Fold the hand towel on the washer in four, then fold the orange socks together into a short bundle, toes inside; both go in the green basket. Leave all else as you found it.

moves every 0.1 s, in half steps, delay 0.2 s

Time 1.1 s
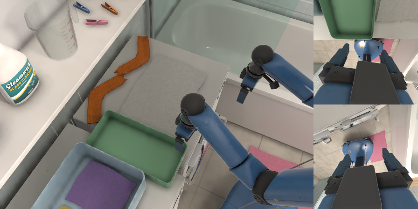C558 R591753421500600500558500582094e656713378 L525744364500600500558500582094e578708308

hold
R498496502502496500500 L500496500500504502500
R495490505504492501500 L498490500499508504500
R489478508506486501500 L494482503499516508500
R484468513510478500500 L489474506500526512500
R477458518514468502500 L487466508501534516500
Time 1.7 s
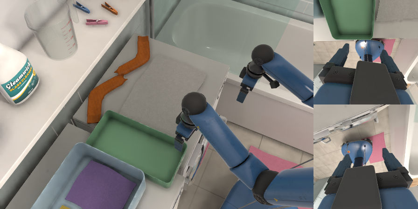C558 R590751421500600502554499584094e656713378 L525743364498600500561502579094e578708309

R469448521519462503500 L485456508499540520500
R467444524519460503500 L483452509497544521500
R467444524519458503500 L483452509495546519500
R467442524521458503500 L484452511495546519500
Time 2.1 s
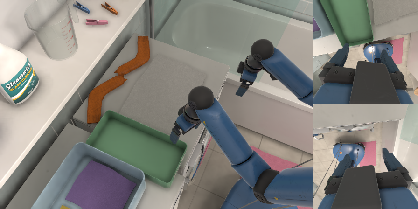C558 R584740426495599515528487595094e651712381 L521733366483598502582513556094e579708310

R467442524521458503500 L484452513495546519500
R465442524521458503500 L484452513495544519500
R465442524521458503500 L484450511495544521500
R465442522519458505500 L484450511497546521500
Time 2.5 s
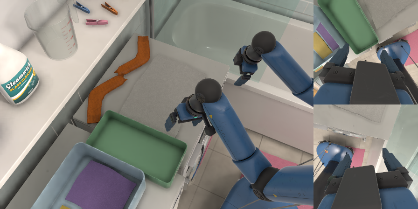C558 R577729431488596526500474597094e647712383 L518724368472596506593526527094e579708311

R465442522519458505500 L486452512497546521500
R467442522521458503500 L486452512497546521500
R465442522521458503500 L486450514497546521500
R465442522521458503500 L486450514497546521500
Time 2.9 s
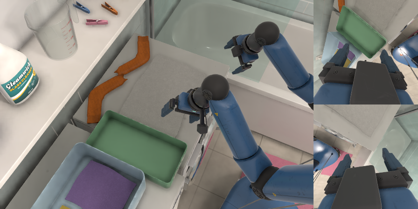C558 R569714437474590535467458584094e640710386 L514711371460590518590543490094e578707312

R465442520519458503500 L486452512497546521500
R468448517519462503500 L486456512497542519500
R474454514517466503500 L489460510496534515500
R480464511512474502500 L493470507498526512500
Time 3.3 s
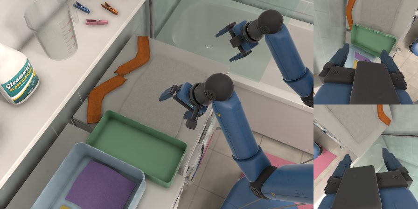C558 R562703441462585537447447566094e635708389 L511702374455584530576554463094e577707312

R487478508506484501500 L497482505499518508500
R494488503504492501500 L498490502501510504500
R498496500
hold
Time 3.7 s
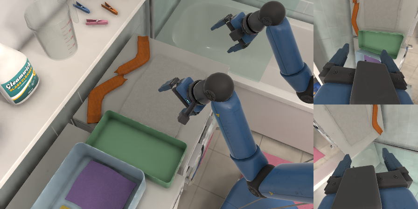C558 R558696443455581537437442551094e632707393 L510696376454581537563558449094e575706313

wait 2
B502497502
B507489507
B514479514
B520469521
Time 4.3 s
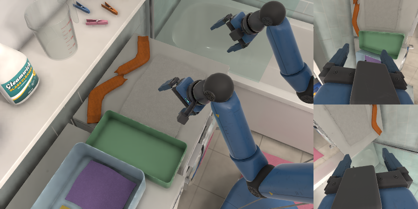C558 R557696443454581537437441550094e631707395 L510696376454581537563559450094e575706315

B525461526
B529455529
B532452532
B533451533
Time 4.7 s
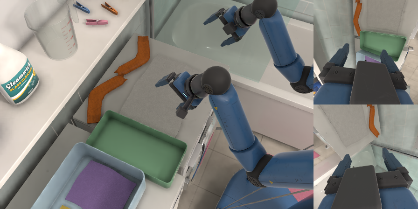C558 R551696452452581535434441546094e628707407 L507696382452581535566559453094e576706324

B531453532
B528457530
B525463526
B520470520
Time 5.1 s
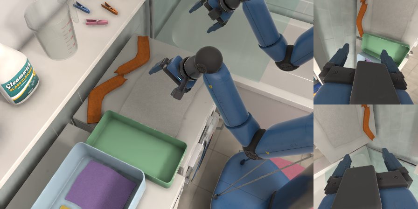C558 R538696469449581529430441540094e620707431 L502696395449581529570559460094e576706343

L501498496 B513479513
B506490507
hold
hold
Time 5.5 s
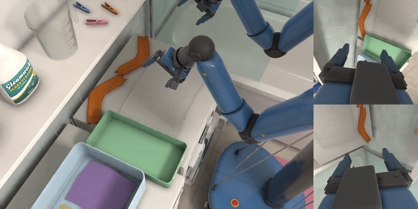C558 R529697479447581526427441536094e613707445 L497696403447581526573559464094e575706354

hold
hold
hold
R499502508
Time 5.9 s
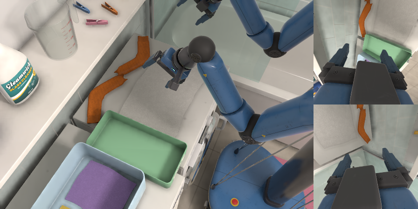C558 R529696477447581526427441535094e612707445 L498696400447581526573559465094e575706355

hold
hold
hold
hold
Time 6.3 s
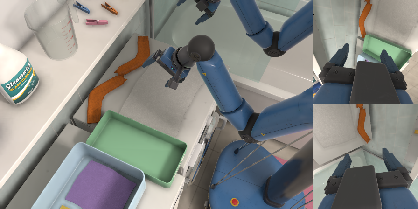C558 R529696479447581526427441535094e612707445 L497696402447581526573559465094e575706355

R500502500 L500502500
R500510502e500510500 L500510502e500510500
R500520502e500520500 L500518502e500520500
R500528502e498528500 L500526502e498528500
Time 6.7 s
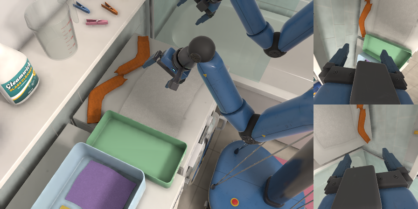C558 R529696477447581526427441535094e613707445 L498696401447581526573559465094e575706355

R500532500e498534500 L500534500e498534500
R500540498e500540500 L500542498e502540500
R500548498e506544499 L500548498e504544497
R500550500e506544499 L500548500e504544497
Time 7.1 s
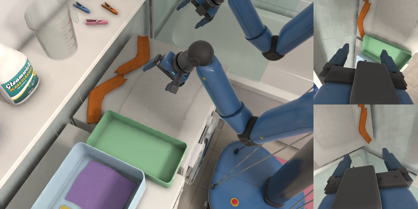C558 R529703478447581526427441535094e613715445 L498704402447581526573559465094e575714355

R500544500e504542499 L502546500e504542497
R500540500e502540500 L502542500e502540500
R502540500e500540500 L500540500e500540500
R502540500e500540500 L500540500e500540500
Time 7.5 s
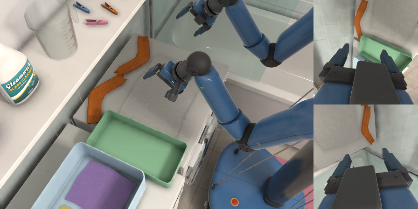C558 R529713478447581526427441535094e614722445 L497713401447581526573559465094e576721354

R500538500e498540500 L500538500e498540500
R500538500e498540500 L502538500e500540500
R500538500e498540500 L500538500e498540500
R500540500e500540500 L500540500e500540500
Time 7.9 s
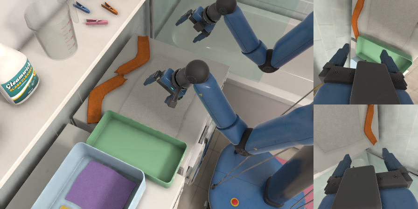C558 R529722478447581526427441535094e614731445 L497722401447581526573559465094e576730354

R500538500e500540500 L500540500e500540500
R502538500e498540500 L502538500e500540500
R500540500e500540500 L502538500e500540500
R500538500e500540500 L500538500e500540500
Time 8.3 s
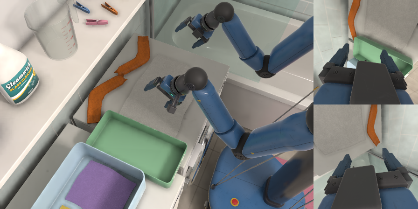C558 R529732478447581526427441535094e614742445 L497732401447581526573559465094e576742354

R500540500e500540500 L500540500e500540500
R500538500e498540500 L500538500e498540500
R502538500e498540500 L500538500e498540500
R500538500e500540500 L500538500e500540500
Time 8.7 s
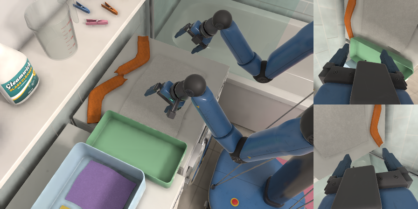C558 R529740478447581526427441535094e614749445 L498740401447581526573559465094e576748354

R500540500e500540500 L500540500e500540500
R500540500e500540500 L502540500e500540500
R502540500e500540500 L502540500e500540500
R500538500e500540500 L500538500e500540500
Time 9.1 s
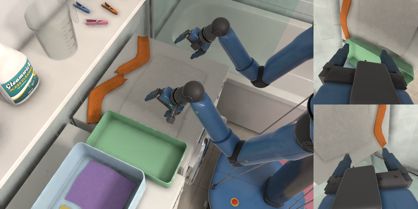C558 R529749478447581526427441535094e614758445 L497749401447581526573559465094e576757354

R500538500e498540500 L500538500e500540500
R500538500e500540500 L500540500e500540500
R500536500e498540500 L500538500e498540500
R500530500e494538501 L500530500e494538503
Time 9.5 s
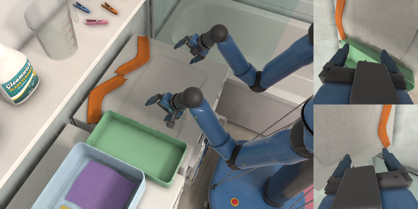C558 R529758478447581526427441535094e614767445 L498758401447581526573559465094e576766354

R500522500e492530501 L500520500e493530505
R500514500e496518501 L500512500e496518503
hold
hold
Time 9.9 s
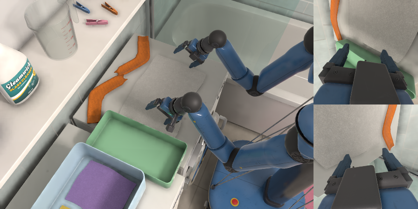C558 R529764478447581526427441535094e612775445 L498764401447581526573559465094e575774355

hold
hold
hold
R492504503495502497491 L490504504501500494491
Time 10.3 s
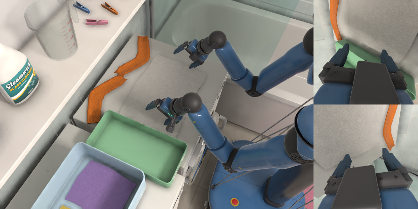C558 R529765478447581526427441535094e612775445 L498765401447581526573559465094e575775355

R483508507489504494482 L482508511500498488482
R468514515482506487500 L465514520500496478500
R455520522475506482481 L450522528501494469481
R444526527468508477500 L435526535501494459500
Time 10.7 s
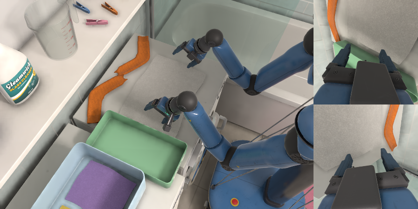C558 R526766479451584522426446540078e610774447 L495766403452584525577554466078e572773356

R436528529463510474491 L430528542503494455491
R438524528464512476500 L433524539501492457500
R445520523468510479500 L441520534502492461500
R453516520470508480500 L448516531502494465500
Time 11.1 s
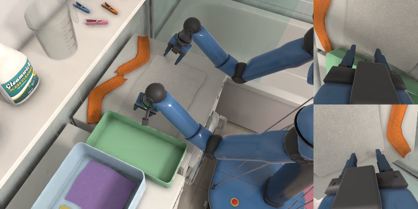C558 R513772485468595502422472556057e595764456 L481772412479595524591528470057e554762363

R458514519475508484500 L454514528503496471500
R462512518479508485500 L457512525502496475500
R470510513482506489500 L467510520501496480500
R477506510487504494500 L476506514502496486500
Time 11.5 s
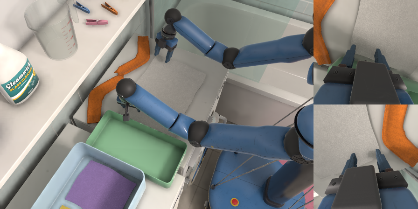C558 R503776490482597483424497564057e582749466 L469776418503597525597503474057e538743369

R489502506493502497500 L487502506501498494500
hold
L502500500500500500500
hold
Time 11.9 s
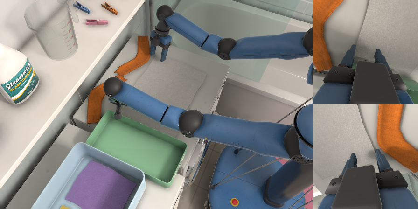C558 R499777492486596475425507566057e576739470 L465778421513596525597494476057e529728371

hold
hold
hold
R496508501 L494506503
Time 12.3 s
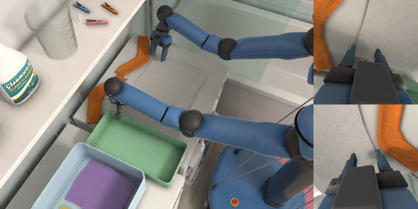C558 R499777492486596475425506566057e576739470 L465778421513596525597494476057e529728371

R490518504 L490516504
R488528504 L489526506
R491532506 L488534504
R496528503 L494528503
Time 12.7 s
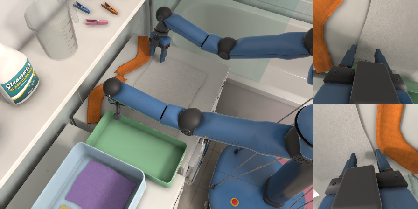C558 R498780492486596475425506566057e576739470 L464780422513596525597493476057e528725372

R500518500 L498518500
R500508500 L502508500
hold
R500504500
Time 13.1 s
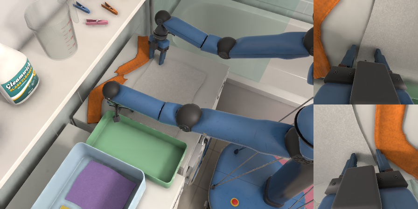C558 R497785493486596476425506566057e575738471 L463785422512596525597494476057e527720373

hold
R502504500500500500489 L500506500500500500489
R503504495 L504506499
R509504492500500498477 L510504498500500500477
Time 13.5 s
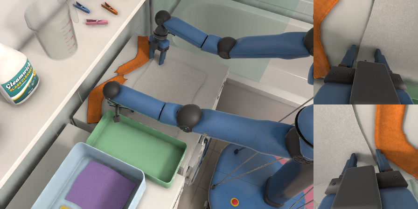C558 R497785493486596476425506566057e576738471 L463785422512596525597494476057e527721373

R511504490 L515504495
R511504490500500500468 L513506496500500500490
R511504490 L514508498500500500490
R511506490500500500490 L516508497500500498490
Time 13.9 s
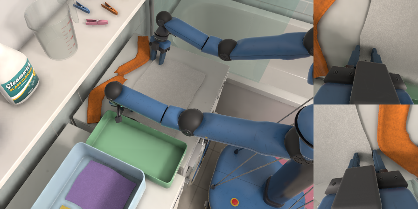C558 R498785491486596476425506566034e577740470 L465785422512596525597494476032e529727372

R511508490500500498490 L516508497500500498490
R511508490500500498491 L516510497500500500490
R513510490500500500493 L515510495500500498491
R511510492 L515510495500500498492
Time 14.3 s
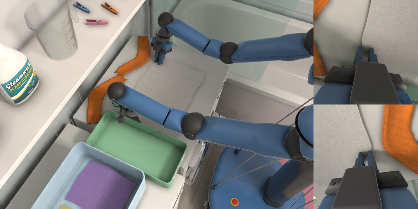C558 R501785489486596476425506566008e578744468 L467785421512596526597495476017e531732371

R507508495498500498495 L510512496498500498494
L504512497498500498495
hold
hold
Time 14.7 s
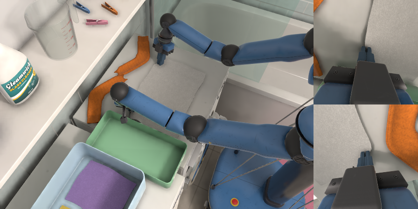C558 R502785488485596475425505566003e580746467 L470785421512596526597494476004e533736370

R504500499502498500500 L501502496500502502500
R508488497505496505500 L505490495501504506500
R515468493510494515500 L513470490502508512500
R527450490516490522500 L524450484503510518500
R542446481518488523500 L537446480506510523500
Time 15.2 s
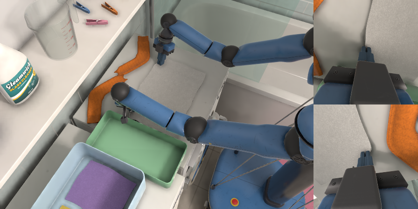C558 R503784487484596476424503565003e581748466 L470784421511596526597496475003e535739370

R551452476518488525500 L547450476508510527500
R556462473518488525500 L552462471508510527500
R560470472518490523500 L556470469506510527500
R562478470518490521500 L559478466506510527500
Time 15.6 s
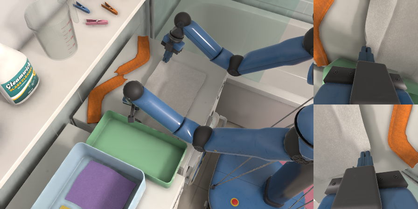C558 R510773483468594487421481558003e591759461 L477773417497595531594513468003e544752366

R566484469515490520500 L561484466506508525500
R568490469515490516500 L561490466505508521500
R568496469512490510500 L561496466503508520500
R566506469509490507500 L561506466501508516500
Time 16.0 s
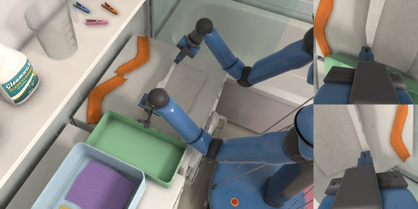C558 R523768476453588495421461548003e604770454 L490768410480591537587534464003e557765359

R564514469509490505500 L559514466500510512500
R560524472511490504500 L556524469500510510500
R557532475511490504500 L552532469497510509500
R549540478511488506500 L544540475497510509500
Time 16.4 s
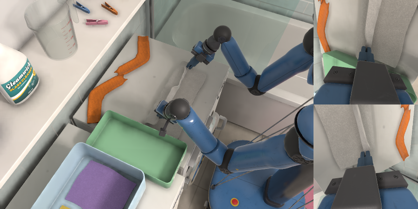C558 R539770468447585498421452537003e622779445 L504770403471586542578546458003e574776350

R538542484509488507500 L533542480498510511500
R525536490507490505500 L522536486500508510500
R513526496507494503500 L513526490499504508500
R506514501 L505514493499502504500
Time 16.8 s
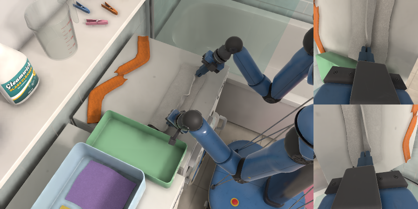C558 R548777464444583499420446528003e635781439 L512778398469585543572550453003e584779345

hold
R502500502
hold
hold
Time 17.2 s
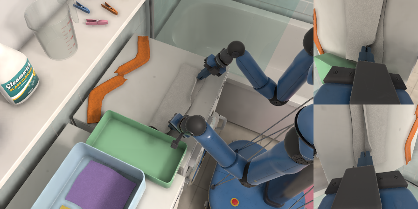C558 R549781463443582499420445524003e640782437 L514781397467584544569553451003e589781342

hold
hold
R500498502500500500521 L500498498500500500521
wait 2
R502500502502500500500 L500498498498498500500
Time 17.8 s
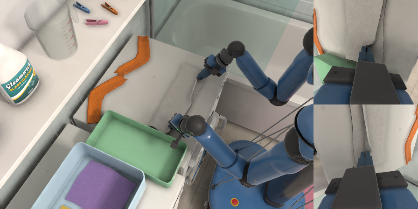C558 R549781463443582499420445524003e640782437 L514781397468584544569553451003e589781342

hold
L502500500
hold
R506496497 L506498497
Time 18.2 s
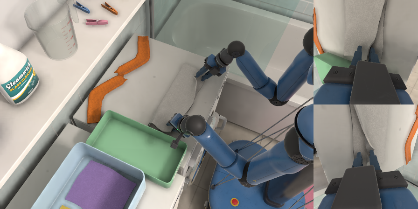C558 R549781463443582499420445524024e640782437 L514781397467584544570553451024e589781343

R513492494 L511492492
R523486490 L520486487503500504500
R529478489500500500504 L525478482503500508504
R525464492498502500500 L521464482505498507500
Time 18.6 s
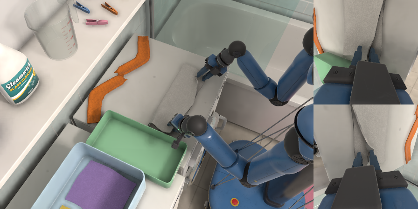C558 R551780462443582500420445524024e641782437 L515780396467584544570552451024e590781342

R515456495496504499511 L514450484509496507511
R503460504490512500500 L499444484514488500500
R491466509482522501506 L485442480519480493507
R482478515476528500500 L474444478522472488500
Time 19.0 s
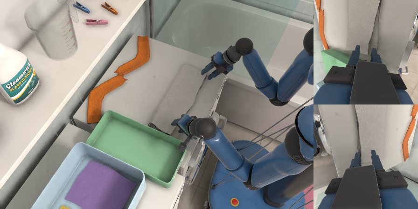C558 R556773461443582499421445526035e640782437 L520773393462580547567559455035e593781340

R479488518471532499507 L470448475526468484507
R477492520470534501500 L469448473530468483500
R477492520470534501507 L469448473530468483507
R479490518470534501500 L467448473530468483500
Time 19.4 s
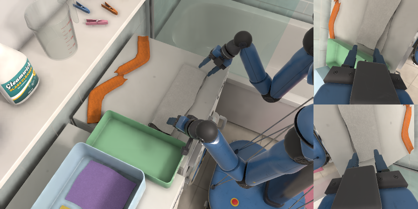C558 R553768464442582497429452551048e632781442 L515760388459575552579558479049e585780341

R479490518467534499506 L467448473530470483507
R477490520467534499500 L467448473530470483500
R477490520467534499500 L467448473528470483500
R479492518469534497500 L464452467528468483500
